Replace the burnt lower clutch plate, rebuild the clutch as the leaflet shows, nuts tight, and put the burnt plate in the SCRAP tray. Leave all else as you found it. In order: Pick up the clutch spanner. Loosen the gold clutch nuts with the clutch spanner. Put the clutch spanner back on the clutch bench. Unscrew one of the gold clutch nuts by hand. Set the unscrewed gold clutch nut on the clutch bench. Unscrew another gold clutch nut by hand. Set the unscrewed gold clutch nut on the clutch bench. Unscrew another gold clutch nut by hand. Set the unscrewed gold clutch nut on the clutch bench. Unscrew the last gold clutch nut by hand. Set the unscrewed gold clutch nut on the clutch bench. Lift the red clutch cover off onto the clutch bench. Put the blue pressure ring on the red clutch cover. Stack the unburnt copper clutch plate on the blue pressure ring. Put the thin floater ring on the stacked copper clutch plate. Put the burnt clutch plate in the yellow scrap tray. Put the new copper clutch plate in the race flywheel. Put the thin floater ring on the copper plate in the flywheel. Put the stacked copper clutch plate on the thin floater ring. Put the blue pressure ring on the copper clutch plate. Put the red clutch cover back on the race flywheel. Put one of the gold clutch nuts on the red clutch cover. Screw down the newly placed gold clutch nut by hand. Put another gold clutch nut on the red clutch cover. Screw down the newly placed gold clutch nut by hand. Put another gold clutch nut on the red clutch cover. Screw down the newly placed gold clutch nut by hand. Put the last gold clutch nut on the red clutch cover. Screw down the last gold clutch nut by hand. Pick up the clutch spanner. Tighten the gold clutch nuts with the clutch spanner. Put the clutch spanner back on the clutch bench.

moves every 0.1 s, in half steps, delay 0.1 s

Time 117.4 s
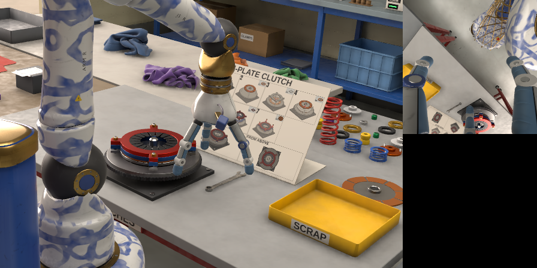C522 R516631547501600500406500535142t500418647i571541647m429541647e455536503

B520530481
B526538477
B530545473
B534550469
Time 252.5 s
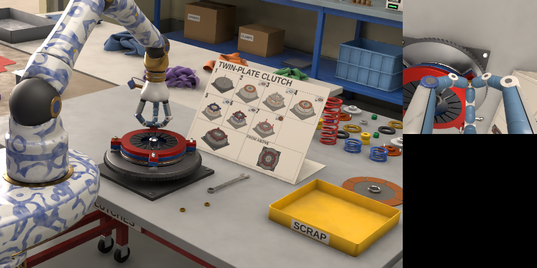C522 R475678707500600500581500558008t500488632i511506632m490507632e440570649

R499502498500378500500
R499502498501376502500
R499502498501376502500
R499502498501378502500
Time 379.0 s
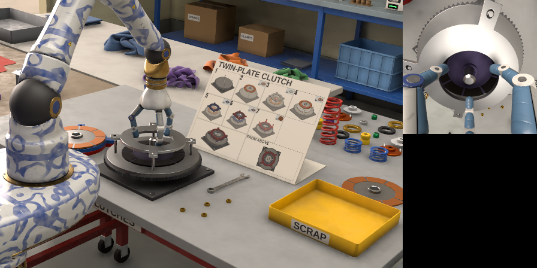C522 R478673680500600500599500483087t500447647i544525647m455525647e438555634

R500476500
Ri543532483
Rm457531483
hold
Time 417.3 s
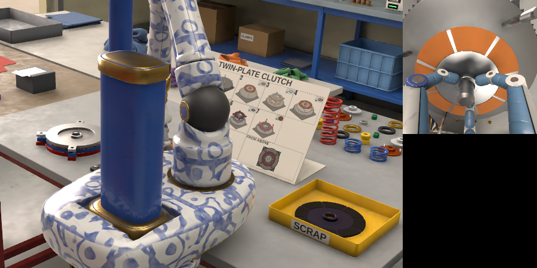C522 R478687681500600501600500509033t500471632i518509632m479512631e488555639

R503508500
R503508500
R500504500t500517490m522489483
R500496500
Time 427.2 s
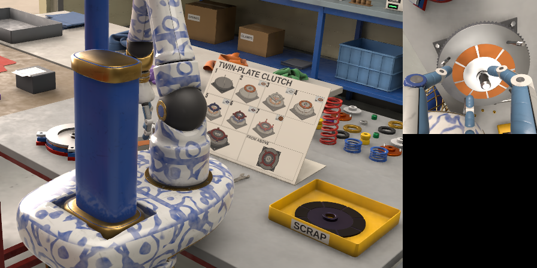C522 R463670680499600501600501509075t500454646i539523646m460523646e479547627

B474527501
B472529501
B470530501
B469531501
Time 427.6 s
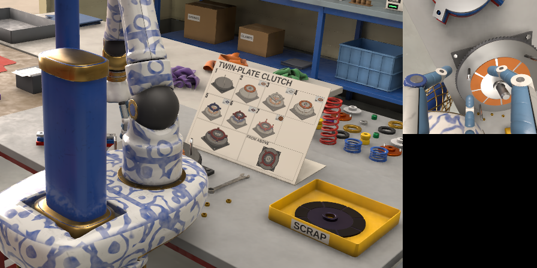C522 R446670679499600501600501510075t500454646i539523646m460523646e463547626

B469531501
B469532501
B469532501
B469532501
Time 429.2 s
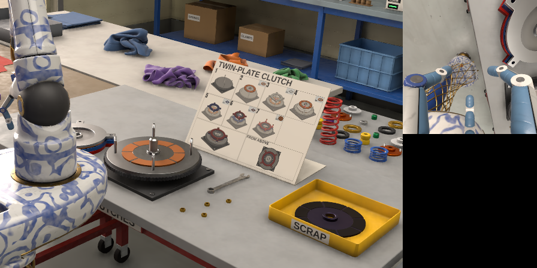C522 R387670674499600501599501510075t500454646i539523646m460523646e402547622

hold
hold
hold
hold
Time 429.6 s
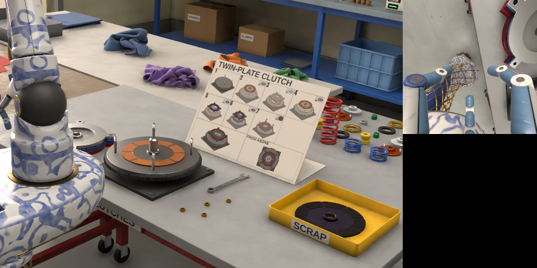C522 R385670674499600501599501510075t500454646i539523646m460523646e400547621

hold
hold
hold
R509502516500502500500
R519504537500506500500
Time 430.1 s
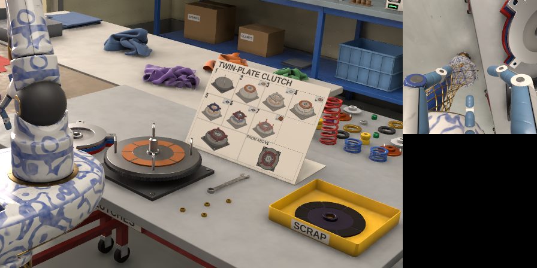C522 R386670675499600501599501510075t500454646i539523646m460523646e400547621

R530508564500510500500
R540512582500514500500
R546512595500516500500
R549512601500516500500
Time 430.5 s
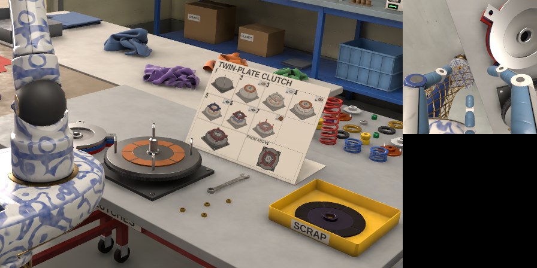C522 R393672689499600500600501502075t500454646i539523646m460523646e401551630

R550512602500516500500
R550514602502516499500
R548512597502514499500
R541512586503512500500
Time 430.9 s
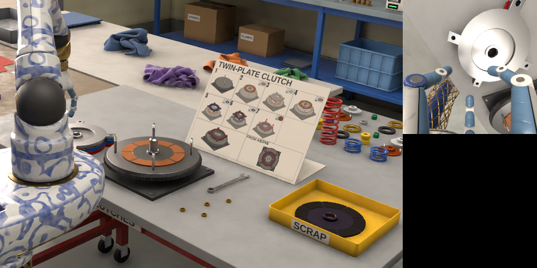C522 R403675710500600499600500491075t500454646i539523646m460523646e403562644

R533508564503510500500
R521506542503508500500
R510502520
R504500507
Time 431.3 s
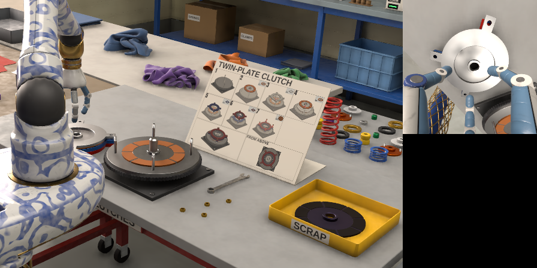C522 R409677722500600500599500484075t500454646i539523646m460523646e406571652

R500498500500500500500
hold
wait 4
R498498501
hold
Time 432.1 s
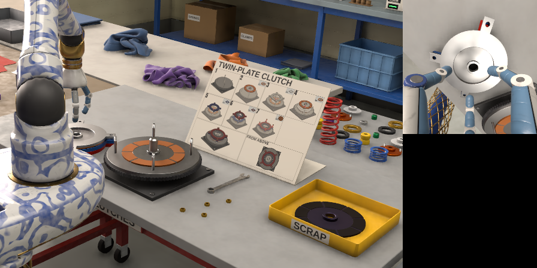C522 R410677722500600500599500484075t500454646i539523646m460523646e406572653

hold
hold
R508512501
R514528504
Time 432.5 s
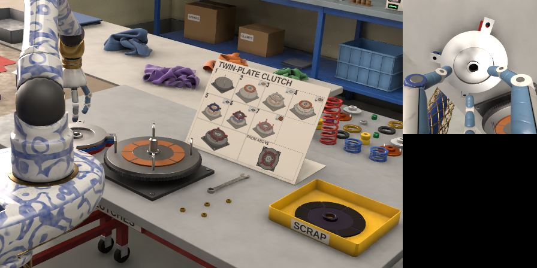C522 R409677723500600500599500484075t500454646i539523646m460523646e406572653

R514544504
R510554502
R506552500
R500546500
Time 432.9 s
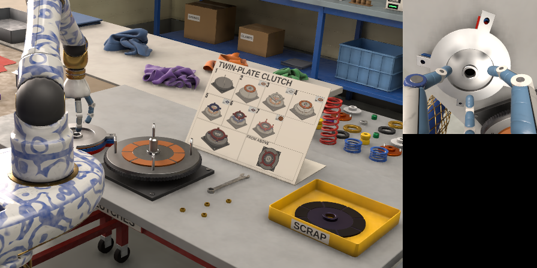C522 R412686723500600499599500484075t500454646i539523646m460523646e407576656

R499534498
R499524498
R502520499
R500516500
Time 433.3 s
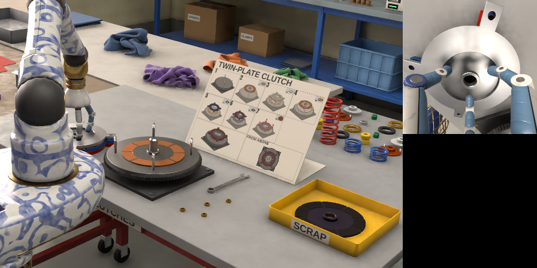C522 R412693723500600500599500484075t500454646i539523646m460523646e407581659

R499514498
Ri501501501
hold
Ri502500502
Rt500498500i504501502m499501501
R502518499t500492500i510504502m493504501
R502522499t500484500i517508501m487508501
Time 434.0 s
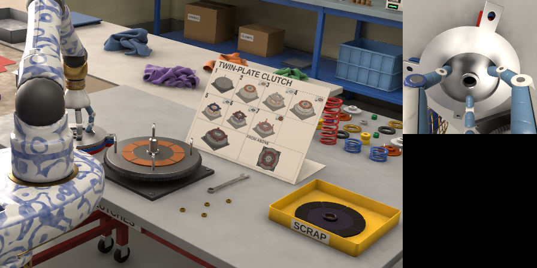C522 R412693723501600500599499484075t500454646i538523646m460523646e407581659

R500524497t500480499i522512500m481511500
Rt500480499i525513500m479513500
R499526498t500481499i524514499m480512499
Rt500479498i526515498m478513498
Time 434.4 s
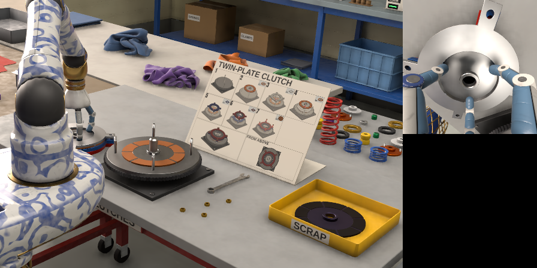C522 R412693723501600501599499484085t500447647i543524646m456525646e406581659

Rt500477498i528517497m476514498
Rt500475497i530518496m474515497
Rt500474497i532520495m473517497
Rt500472496i534521494m471518496
Rt500470495i536522492m469519494
Rt500469494i537523491m467520493
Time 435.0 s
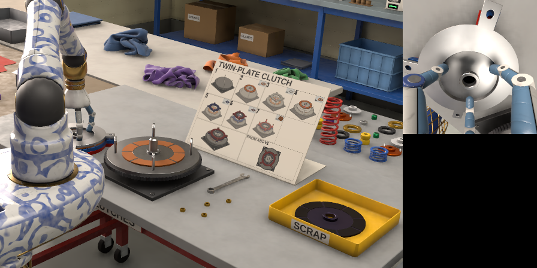C522 R412693723502600500599498484086t500447647i543524647m456525647e406581659

R500526500t500468494i538523491m465521492
Rt500466493i539524489m464522491
Rt500465493i540525489m463522490
Rt500464492i542526487m462523489
Rt500463491i543527486m461524488
Rt500462491i544527485m459524487
R499528498t500461490i545528484m458525486
Ri546529483m457526485
Rm456526485
R500526500t500460491m455527484
Rm455527483
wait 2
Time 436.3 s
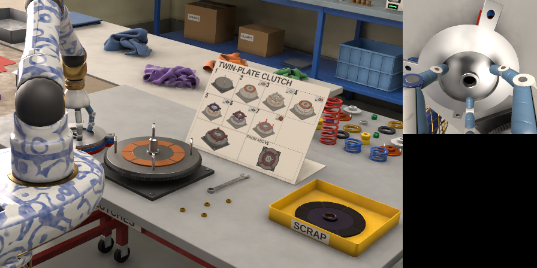C522 R412693723502600500599498484086t500448646i543525646m456526647e406582659

R502528499t500459491
hold
hold
Rt500458491
R500526500
hold
Rt500458490m455527484
R500528500
Rt500457490
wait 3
R499526498t500456490
hold
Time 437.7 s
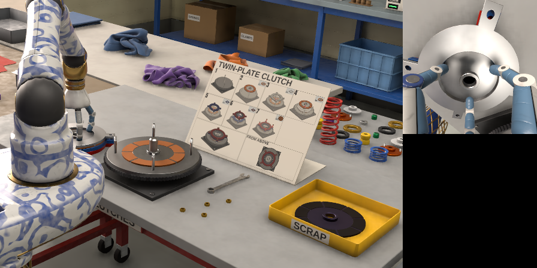C522 R412693723501600501599499484086t500447646i543525646m455525646e406582659

Rt500456489i546529484
R500528500
R500528500498502501500
Rt500455489
Rt500455488
R499526498
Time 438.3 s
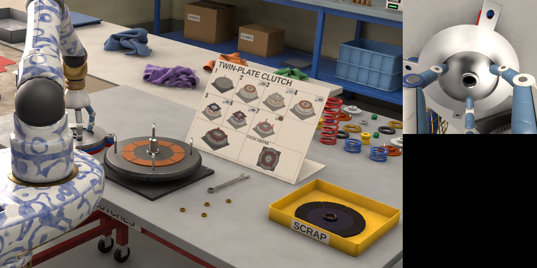C522 R412693723501600501599499484086t500447647i543524646m456525646e407581659

hold
Rt500454488
R500528500
Ri546530484
Rm455528484
hold
R499526498
hold
hold
R500528500i545530484
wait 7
R498504501498500501500i545531484
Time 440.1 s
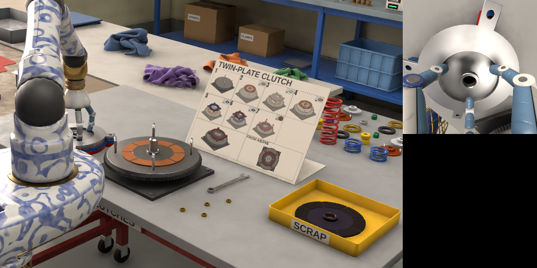C522 R412693723501600501599499484086t500447647i543524646m456525646e407581659

R500506500
R499500498
R499494498m456529484
R499484498
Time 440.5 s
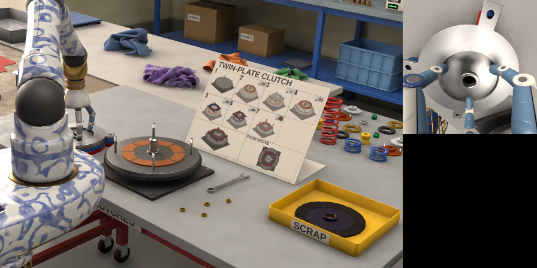C522 R412693723501600500599499484087t500447647i543524646m455525647e406581659

R499472498
R500462500
R503462500
R501474502
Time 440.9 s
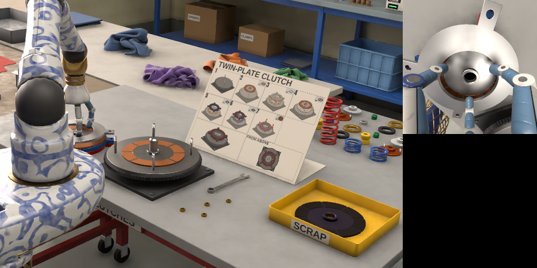C522 R412689723501600500599499484087t500447647i543524646m455525647e407579657

R500486500
Rm456530484
hold
Ri544532484
Rm456530483
hold
hold
Ri544533484
Rm457531483
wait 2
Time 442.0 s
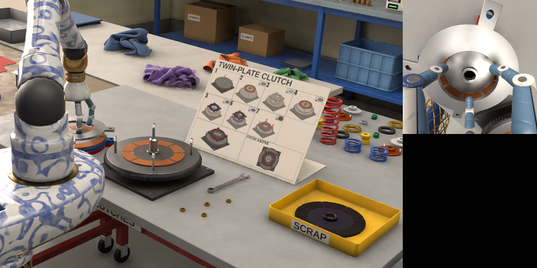C522 R412687723500600500599500484087t500447647i544524647m456525647e407578657

hold
hold
hold
hold
Ri543533483
hold
hold
hold
Ri543534483
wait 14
Ri542535483
R506484495
R516474488
R531458478m457531483
R546442468
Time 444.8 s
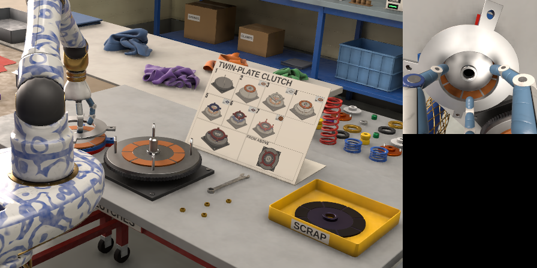C522 R413686723500600500599500484087t500447647i543525647m455526647e408576656

R561436460
R571438454
R580448449
R584460445
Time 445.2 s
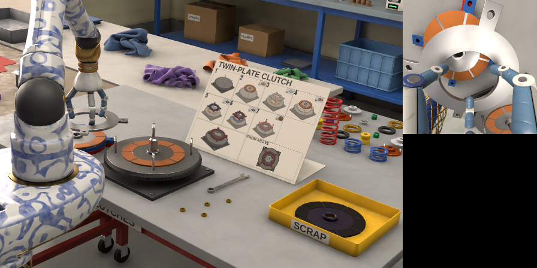C522 R425675715500600500599500484087t500447647i543525647m455526647e413565649

R587472442
R587480442
R589486441
R589488441
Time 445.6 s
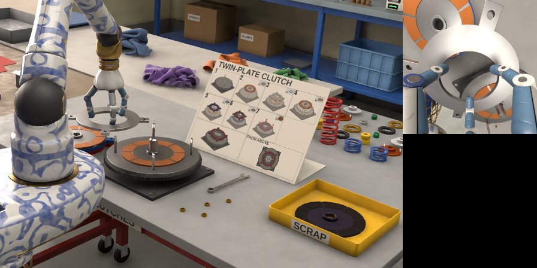C522 R443670703500600500599500484087t500447647i543525647m455526647e422557642

R589488441
R589486443
R586488446
R579488447
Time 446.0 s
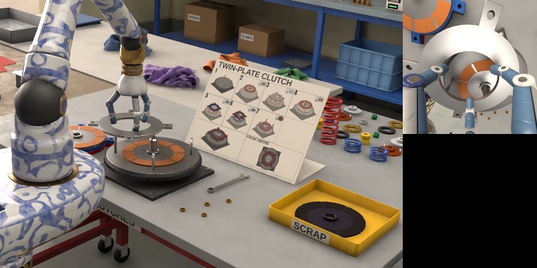C522 R462669690500600500599500484087t500447647i543525647m455526647e430554636

R561490457
R543490470
R524490485
hold
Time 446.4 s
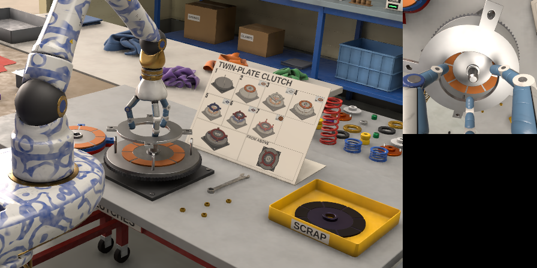C522 R475669681500600500599500484087t500448647i543525647m455526647e437553633

R502492499
hold
Ri543533483
hold
hold
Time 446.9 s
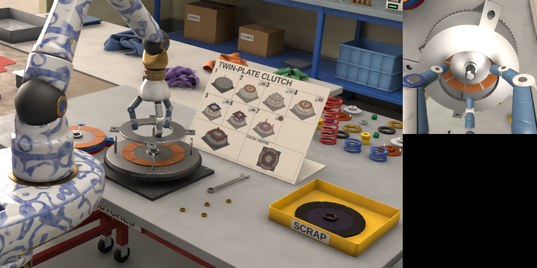C522 R477669680501600500599499484087t500448647i543525647m455526647e437553633

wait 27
Rm458531483
Ri543532483
hold
hold
hold
hold
hold
hold
hold
hold
hold
hold
hold
hold
hold
hold
R500494497
R503498495
R506500495
R506502495500498500500
R503502497
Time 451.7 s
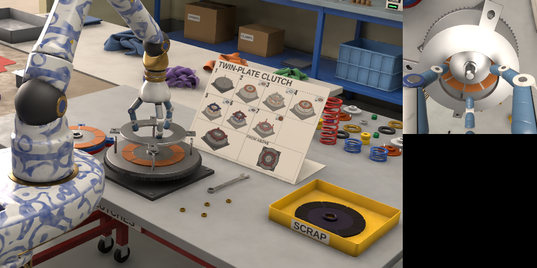C522 R477670680501600500599499484087t500448647i543525647m455526647e438553633

R499502498
R500504500
R499504498
R499504498
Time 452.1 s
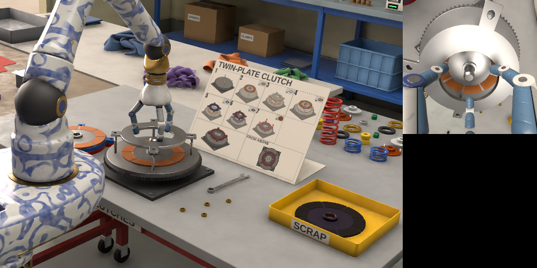C522 R478672680501600500599499485087t500447647i543525647m456526647e438554634

R499502498
R500502500
R502502499
R500504497
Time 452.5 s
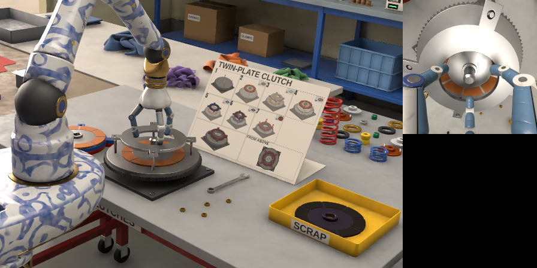C522 R478674680501600500599499485087t500448647i543525647m456526647e439555635

R499504498
R499504498
R500502500
R502502499
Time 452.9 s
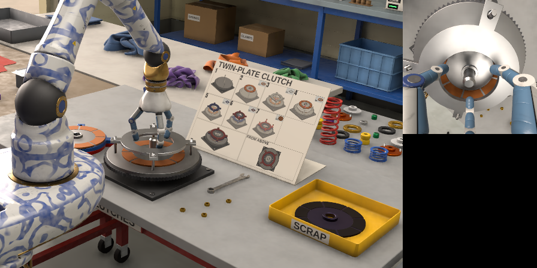C522 R478677680501600500599499485087t500448647i543525647m456526647e440556637

R502502499
R499504498
R499504498
R499504498
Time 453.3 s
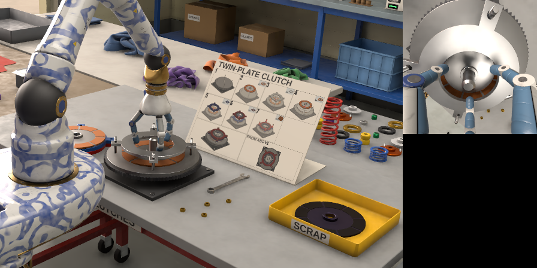C522 R478679680501600500599499485087t500448647i543525647m456526647e440557638

R499502498
R499502498
R500504500
R500504500
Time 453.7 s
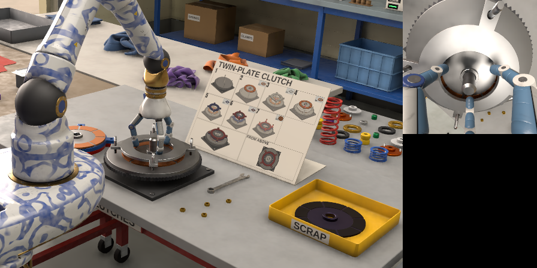C522 R478682680501600500599499485087t500448647i543525647m456526647e441558639

R499504498
R499502498
R500500497i544532484
R502500499
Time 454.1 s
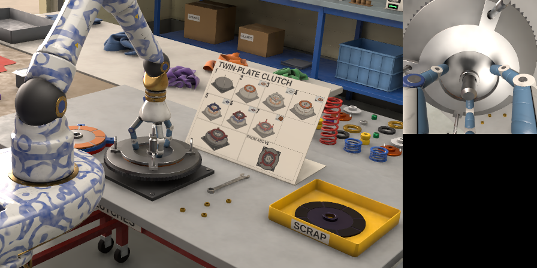C522 R478684680501600500599499485087t500448647i543525647m456526647e442560640

hold
hold
hold
hold
hold
hold
Ri543532483
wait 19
Rt500469495i520517497m481516496
Rt500491500i505504500m496504500
Rt500501500i501501500m500501500
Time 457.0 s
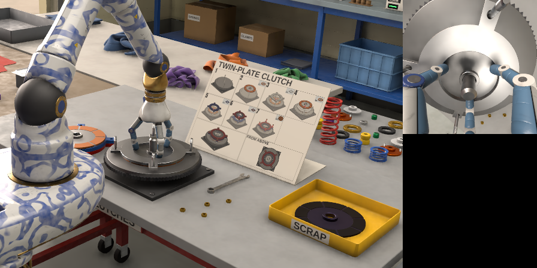C522 R478684680501600500599499485087t500447647i544524647m456525647e442560640

Rt500500499i499501500m500501500
Rt500506499i485493498m515492498
Rt500520497i470483492m530483492
Rt500527495i467481488m534480488
